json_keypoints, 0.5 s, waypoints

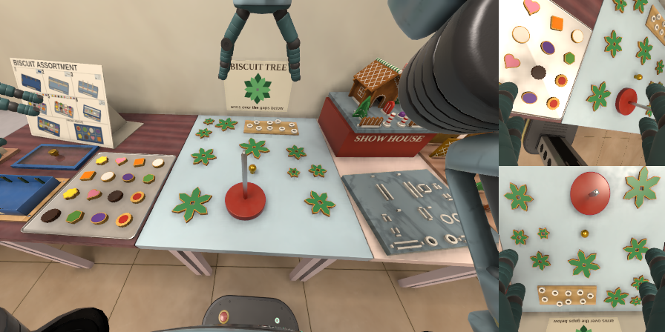R 475 7 348, 0 0 -100, 0 100 0, 112, tips 19 -66 131, 19 66 131, -19 66 131, -19 -66 131. L 368 456 278, 39 -40 -83, 32 -79 53, 112, tips 19 66 131, 19 -66 131, -19 -66 131, -19 66 131. Base. Head 3 47. Camera 131 7 451, 68 3 -73, 5 -100 0
{"right": {"points": [475.4, 7.0, 467.6, 475.2, -59.1, 347.8, 475.3, 72.6, 347.5], "thumb": [18.6, -65.9, 131.2], "index": [18.6, 65.7, 131.2], "middle": [-18.6, 65.7, 131.2], "ring": [-18.6, -65.7, 131.2]}, "left": {"points": [321.1, 504.5, 377.3, 388.6, 404.4, 312.7, 346.7, 507.9, 242.9], "thumb": [18.6, 66.1, 131.1], "index": [18.6, -66.1, 131.0], "middle": [-18.6, -66.1, 131.0], "ring": [-18.6, 66.1, 131.0]}, "base": [0.0, 0.0, 0.000], "head": [0.052, 0.820]}

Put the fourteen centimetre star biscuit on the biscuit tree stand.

{"right": {"points": [475.9, 6.5, 467.7, 475.6, -59.6, 347.8, 475.6, 72.1, 347.6]}, "left": {"points": [428.7, 317.0, 415.0, 477.8, 212.4, 341.6, 468.6, 331.0, 284.9]}, "base": [0.1, -0.1, 0.000], "head": [0.055, 0.820]}
